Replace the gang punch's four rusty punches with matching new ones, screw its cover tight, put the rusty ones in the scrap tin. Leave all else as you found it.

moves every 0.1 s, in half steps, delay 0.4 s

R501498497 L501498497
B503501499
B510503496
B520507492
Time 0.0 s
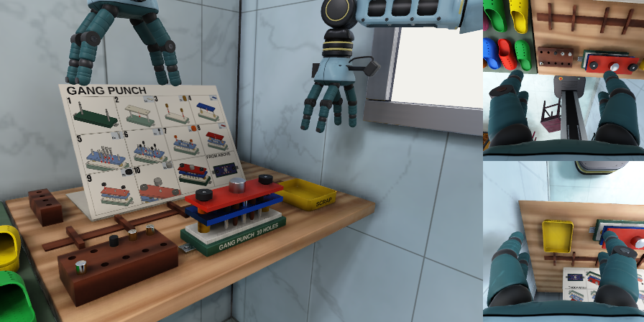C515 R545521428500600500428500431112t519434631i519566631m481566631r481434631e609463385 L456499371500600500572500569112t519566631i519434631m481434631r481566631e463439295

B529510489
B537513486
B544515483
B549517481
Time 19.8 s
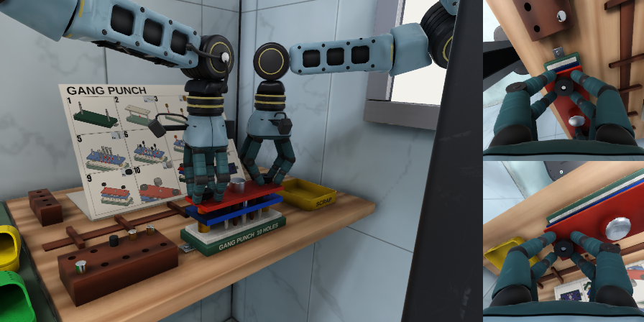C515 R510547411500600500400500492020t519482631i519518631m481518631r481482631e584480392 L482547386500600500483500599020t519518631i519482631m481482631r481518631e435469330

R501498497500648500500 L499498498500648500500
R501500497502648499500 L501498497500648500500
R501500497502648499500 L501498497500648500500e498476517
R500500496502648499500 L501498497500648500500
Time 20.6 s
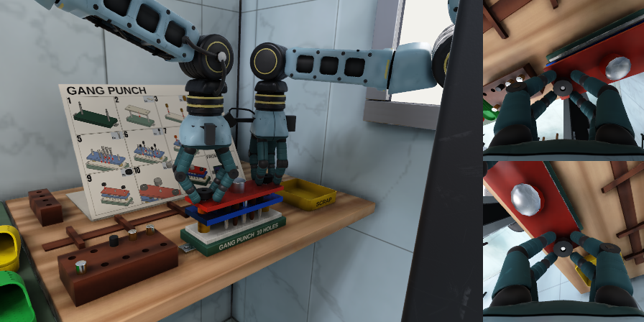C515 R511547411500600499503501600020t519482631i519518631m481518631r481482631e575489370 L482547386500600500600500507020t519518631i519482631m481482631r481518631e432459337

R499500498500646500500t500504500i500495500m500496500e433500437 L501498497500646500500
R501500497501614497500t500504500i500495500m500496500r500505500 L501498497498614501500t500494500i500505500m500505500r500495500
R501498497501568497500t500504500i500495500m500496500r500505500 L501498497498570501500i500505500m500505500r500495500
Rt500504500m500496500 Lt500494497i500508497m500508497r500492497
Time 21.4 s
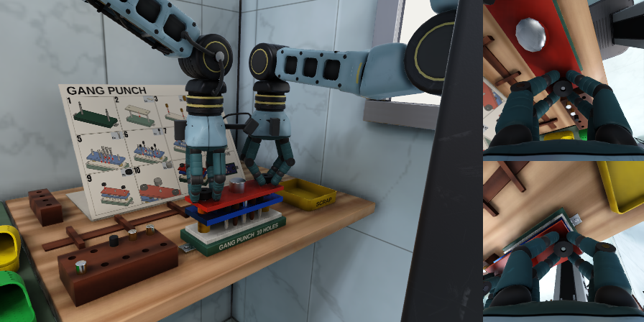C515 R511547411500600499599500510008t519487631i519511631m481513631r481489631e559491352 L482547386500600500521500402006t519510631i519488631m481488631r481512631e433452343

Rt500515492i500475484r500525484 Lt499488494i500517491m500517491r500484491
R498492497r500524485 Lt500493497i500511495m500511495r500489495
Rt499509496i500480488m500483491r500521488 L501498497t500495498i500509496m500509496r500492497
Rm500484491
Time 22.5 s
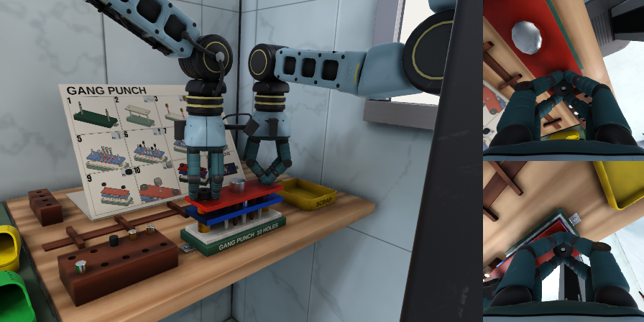C515 R511547411500600499600500509000t520497628i519504629m481503628r481495629e559491351 L482547386500600500519500402000t519507630i519493629m481493629r481507629e433452343

R499494498500370500500t499499501i500497499m500499500r500503499e559502565 L501498497500370500500m500507497
R499496498500358500500t499498501i500498499m500499500r500502499 L501498497500358500500t500497499i500505498m500505498r500495498
R499496498500354500500t499497501i500498499m500499500r500501499 L501500497500354500500t500499499i500503499m500504499r500497499
R499496498500352500500i500499499m500501500r500500499 L501500497500352500500i500502499m500503499r500499499
R499496498498352501500t499497501 L501500497500352500500t499500500i500501500m500502500r500499500
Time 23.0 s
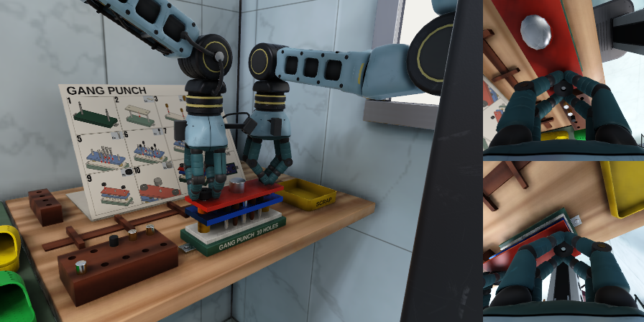C515 R510547411500600500592500540000t520496629i519507630m481505629r481494630e565491356 L482547386500600500549500413000t519507630i519493630m481493630r481507630e433454341

R499496498498352501500i500499500m500502501 L501500497501352502500m500501499r500500501
R499496498498354501500i500499500r500500501 L501500497501352502500
R499498498498354501500 L501500497501352502500i500501500
R499498498498354501500 L500500496500352500500m500501500r500501500
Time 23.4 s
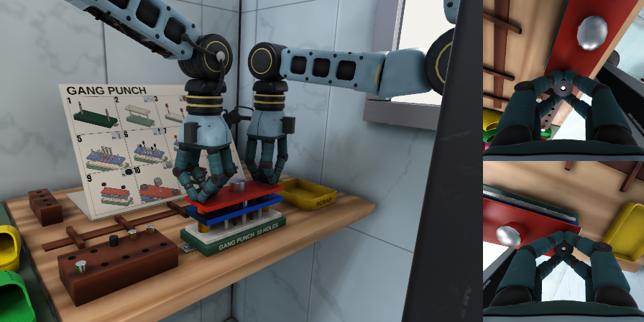C515 R510547411501600500533499594000t519494630i519508631m481506630r481493630e574490368 L482547386500600499597500475000t519507630i519492630m481492630r481507630e432458338

R499498498498352501500t500499501i500500499 L500500496500352500500i500500499r500502500
R498498497500352500500 L500500496500352500500
R498498497500354500500r500500499 L500500496501352502500t500501500
R500498496500354500500 L501500497501352502500i500500501
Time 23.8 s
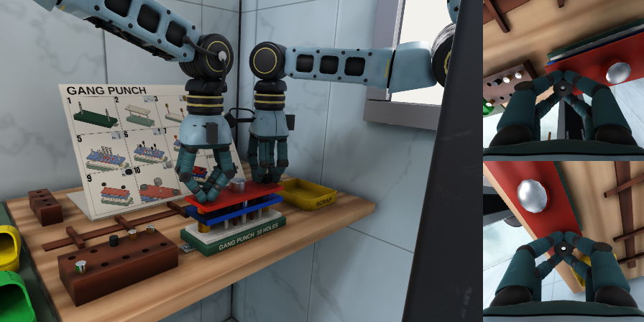C515 R510546411500600500453500588000t519493630i519508631m481506630r481492631e580486380 L482547386500600500584500555000t519507630i519492631m481490630r481506630e433463335

R501498497498354501500m500502500 L501500497501352502500e518538471
R501498497498354501500 L501500497500352500500i500501500m500502499r500500501
R501498497500354500500 L501500497500352500500t500499500i500502499r500499500
R501498497500354500500 L501500497500352500500i500501499
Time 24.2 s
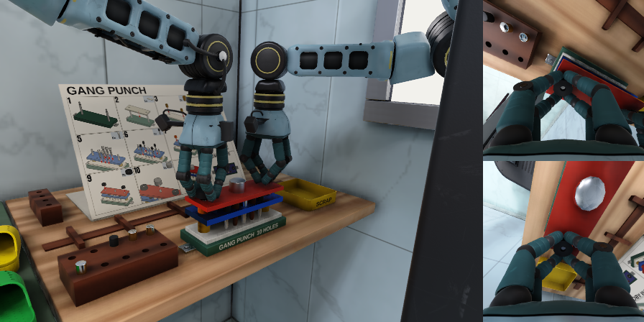C515 R510546411500600501403500525000t519492631i519508630m481506630r481491631e583481390 L482547386500600500516500599000t519508630i519492630m481491631r481507630e434468331

R501498497500354500500 L501500497500352500500t500499500m500501500r500501500
R502498499500352500500 L501500497501352502500
R502498499500352500500 L501500497501352502500
R502498499500352500500 L501500497500352500500i500500501
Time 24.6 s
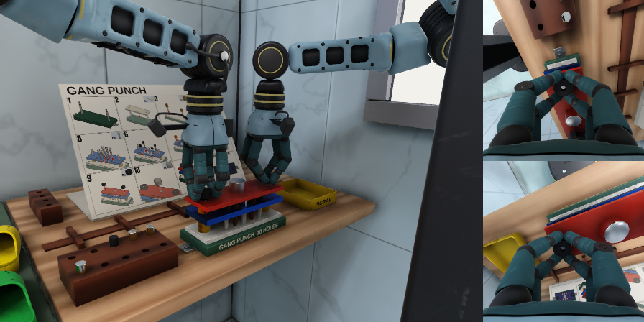C515 R510546411500600500416500446000t519492631i519509630m481507630r481491631e584475399 L482547386500600500439500579000t519508631i519492630m481492630r481507630e438474326

R500498500500354500500 L501500497500352500500t499500500
R499498498500354500500 L501500497500354500500i500499500
R499498498500366500500t499499500i500499500m500501501r500501500 L501500497500366500500i500499500m500499500
R499498498500400500500t499496500i500502500m500503501r500498500 L501500497500400500500t500503500i500496500m500496500r500503500
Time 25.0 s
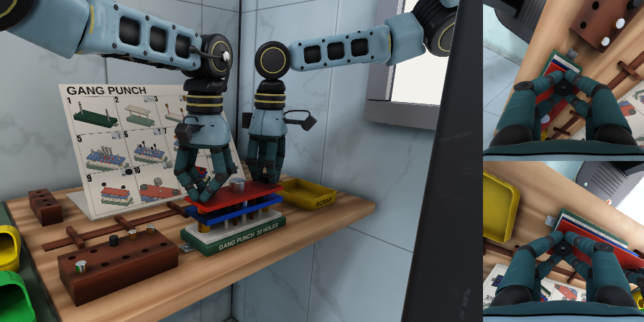C515 R510546411500600500483500401000t519492631i519509630m481507630r481491631e584470405 L482547386500600500400500508000t519508631i519492630m481492630r481508630e442479322

R499498498500452500500t499492501i500506501m500508501r500493501 L501500497500452500500t500507500i500492501m500492501r500507501
R501500497500528500500t499490500i500508500m500509500r500491500 L500500496501526502500t500508500i500490501m500491501r500509501
R501500497500588500500t500492500i500508500m500509500 L500500496501588502500t500507500i500491501r500509501
R501500497500628500500i500505500m500507500 L500500496501628502500i500495500m500496500r500508500
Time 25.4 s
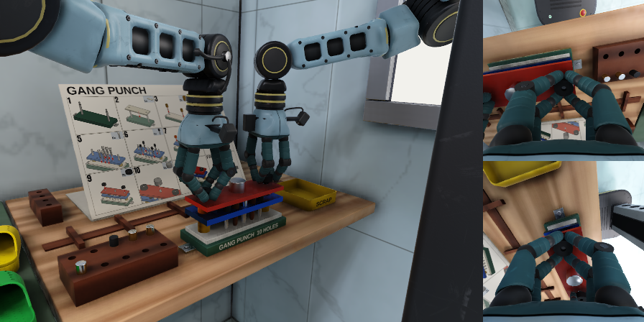C515 R510546411500600500558500419001t519492631i519509631m481508630r481491631e583466409 L482547386500600500424500435001t518509631i519492630m481492630r481508630e448483318

R500498496500644500500m500503500r500498500 L500500496500644500500i500498500r500503500
R500498496500648500500 L499500498500648500500
R501498497500648500500m500499500 L496498498499648498500r500499500
R499500498502648499500 L499498498499648498500
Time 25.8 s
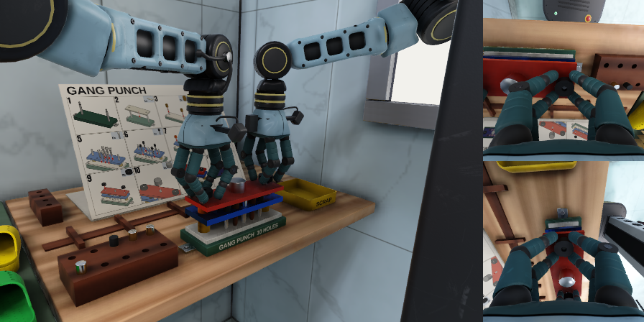C515 R510546411500600500546500411018t518482631i519517631m481517631r481483631e583468408 L482547386500600500416500446019t519517631i519483631m481483631r481517631e445481319

R501500497499648498500 L499498498500648500500
R501500497499648498500 L499498498500648500500
R501500497500648500500 L498498497500648500500
R501500497502648499500 L500498496500648500500
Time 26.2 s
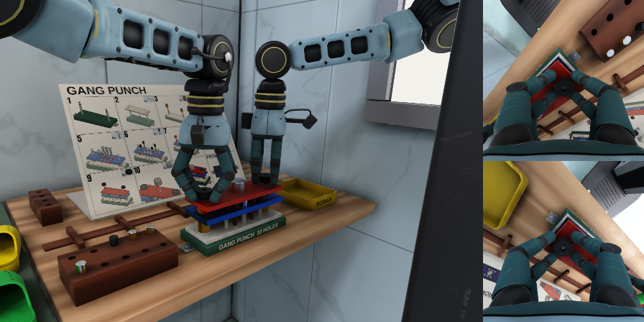C515 R510546411499600500466500406021t519481631i519518631m481519631r481482631e584472403 L482547386500600500403500525021t519518631i519482631m481482631r481519631e440476324

R501498497502648499500e492536447 L500500496500648500500
R501498497502648499500 L501500497500648500500
R500498496500648500500 L499500498500648500500
R501500497500648500500 L499498498500648500500
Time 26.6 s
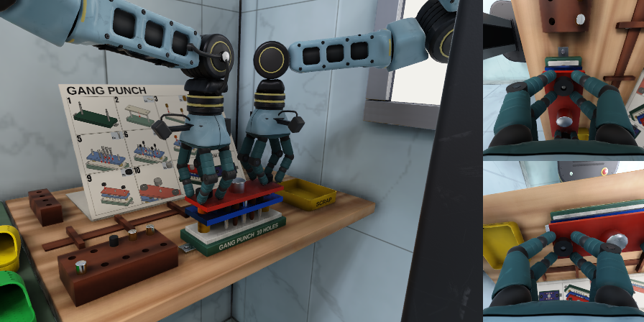C515 R510546411500600500407500462021t519481631i519518631m481518631r481482631e584477396 L482547386500600500454500589021t519518631i519482631m481482631r481518631e436471328

R501500497502648499500 L499498498500648500500
R499500498502648499500 L501498497500648500500
R499498498502648499500 L501498497500648500500
R501498497502648499500 L499498498500648500500
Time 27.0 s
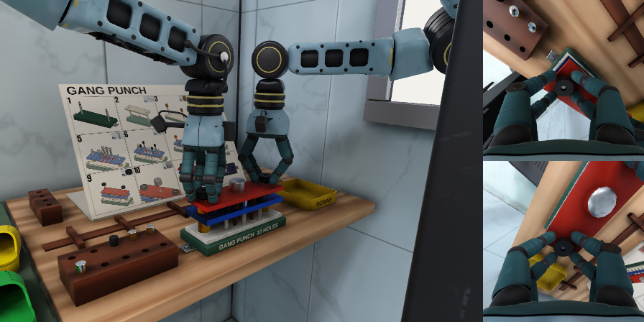C515 R510546411500600499410500543021t519481631i519518631m481518631r481482631e582483387 L482547386500600500534500594021t519518631i519482631m481482631r481518631e433465333

R501498497502648499500 L498498497500648500500
R501500497502648499500 L498500497500648500500
R500500496502648499500 L501500497500648500500
R500500496502648499500 L501500497500648500500
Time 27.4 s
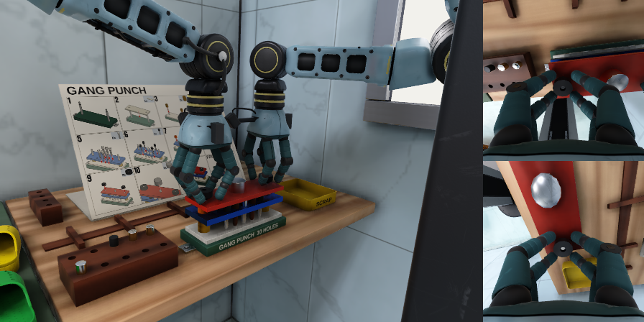C515 R510546411500600499472501596021t519481631i519518631m481518631r481482631e578488376 L482547386500600500593500538021t519518631i519482631m481482631r481518631e433460337

R500498496502648499500t500504500i500495500m500496500r500505500 L499498498500648500500t500495500i500505500m500505500r500495500
R499498498502648499500e435502432 L499498498500650500500
R499498498502634499500t500504500m500496500 L499498498498636501500t500495500i500505500m500505500r500495500
R499500498502592499500t500505500i500495500m500496500r500505500 L501498497498594501500t500495500i500506500m500505500r500495500
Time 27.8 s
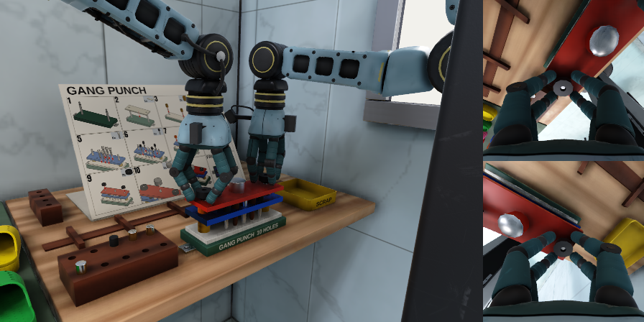C515 R510546411500600499552501585021t519481631i519518631m481518631r481482631e570491363 L482547386500600500590500457021t519518631i519482631m481482631r481518631e432455340

R499498498502548499500i500495500m500496500r500504500 Lt500498499i500504499m500504499r500497499
Rt500504500m500496500 L502498499t500488495i500519491m500519491r500482492
R501498497t500505498i500491497m500491497r500509497 Lt500479488i500533478m500532479r500468479
R501498497500500500500t500514493i500479489m500479489r500521489 Lr500470480
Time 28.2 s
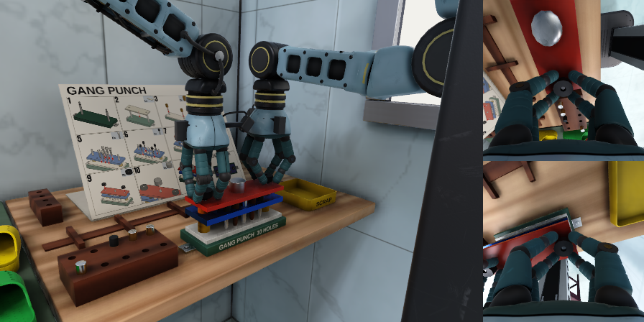C515 R510546411500600499598500522012t519485631i519514631m481514631r481487631e560491353 L482547386500600500531500405011t519513631i519486631m481487631r481513631e433451343

R501498497500498500500t500518490i500473483m500472483r500528483 Lt500488494i500520489m500521488r500481489
R499498498500466500500t500513493i500478486m500478487r500522486 L502496496502468499500i500518490r500483490
R499496498501422502500t499511495i500479488m500480489r500521488 L502496496502422499500t499489495i500519489m500520488r500482490
R499494498501382502500i500481489m500483490e555502558 L502496496500382500500t499488494i500520488m500521487r500481489e493526481
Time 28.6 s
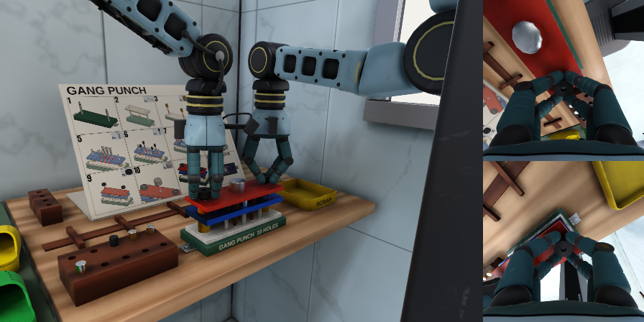C515 R510546411500600500600500509003t519490630i519509631m481511631r481491631e559491352 L482547386500600500518500402000t519505628i519496628m481496628r481503627e433451343

R499494498501362502500r500520488 L502496496500360500500t499487494i500521487m500522486r500480488
R499496498500354500500i500482489m500484491r500519489 L502496496500354500500t499488494i500520488m500521487r500482489
R499496498500352500500t499505498i500485492m500487494r500515492 L502496496500352500500t499490495i500518490m500519489r500484491
R499496498498352501500t499503499i500488494m500490495r500513494 L502496496502352499500t499491496i500515491m500517491r500486492
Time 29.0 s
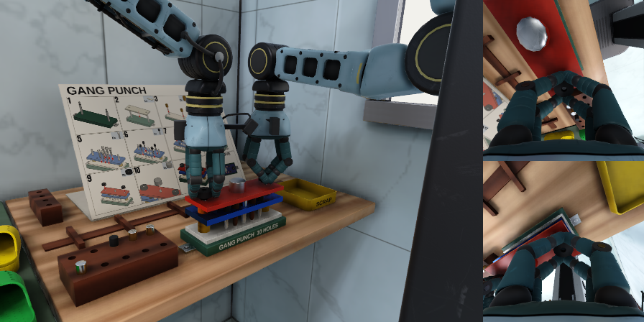C515 R510547411500600500595500531000t519497627i519505629m481504628r481495629e564491356 L482547386500600500540500408000t520505628i519497628m481496628r481503627e433453342

R498496497498352501500t499502499i500490495m500492496r500510495 L501496497500352500500t499493497i500513493m500514493r500489494
R498496497498352501500t499501500i500492497m500494498r500508497 L501498497500352500500t499494498i500511494m500512494r500491495
R498496497498352501500t499500501i500494498m500496499r500506498 L501498497500352500500t499496498i500509496m500510495r500493497
R498496497498352501500t499499501i500496498m500498499r500504498 L501498497501350502500t499497499i500507497m500508496r500495498
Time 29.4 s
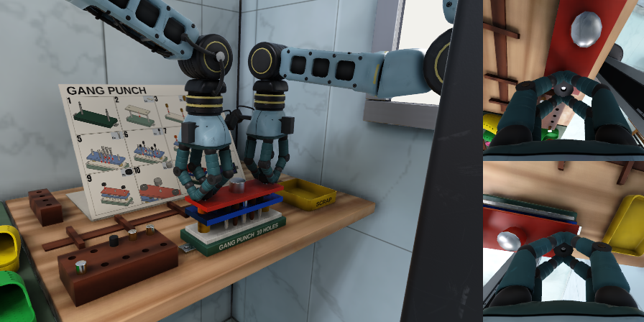C515 R510546411501600500543499590000t519497628i519505629m481504628r481495629e573490367 L482547386500600500594500465000t520505628i519496628m481495629r481503628e432458338

R500498496500352500500t499499501i500498499m500499500r500503499 L501498497501350502500t499498500i500505498m500506498r500497499
R500498496500352500500t499498501i500499499r500502499 L501498497500352500500t499499500i500503499m500504499r500499500
R500498496500354500500m500500501r500501499 L501498497500352500500t499500500i500502499m500502499r500500501
R501498497497354499500t499498501i500500499m500501501 L501500497500352500500t499500500i500501500m500501499r500501500
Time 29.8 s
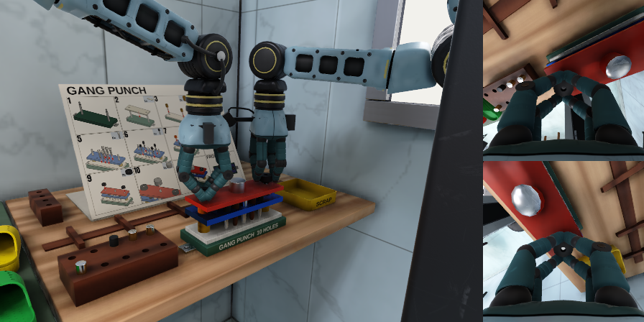C515 R510546411500600500463500593000t519495629i519506630m481505629r481494630e580487379 L482547386500600500589500545000t519505629i519495629m481495629r481503628e433462335

R501498497497354499500t499497501i500501500r500501500 L501500497500350500500t499501500i500501500r500501500
R501498497500354500500m500502501r500501500 L501500497500350500500i500500501m500501500r500502501
R501498497500354500500 L501500497500352500500t499501501i500499500m500500501
R501500497500354500500 L501500497501352502500r500502501
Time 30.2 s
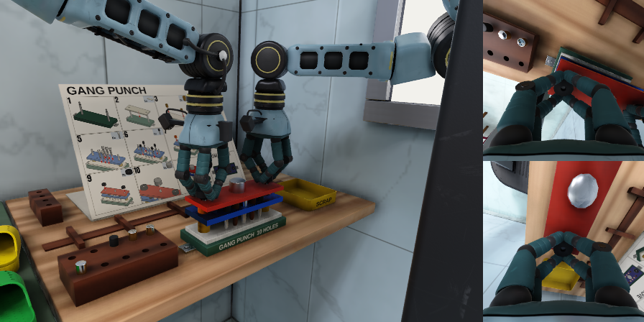C515 R510546411500600501406500535000t519495629i519506630m481505630r481492630e583481390 L482546386500600500527500596000t519507630i519494630m481494630r481504629e434467331

R502500499500354500500 L501500497501352502500m500499500r500502501
R502500499500354500500r500501500 L501500497500352500500
R502498499500352500500 L499500498500352500500i500499501r500502501
R502498499500352500500m500502501 L499500498500352500500
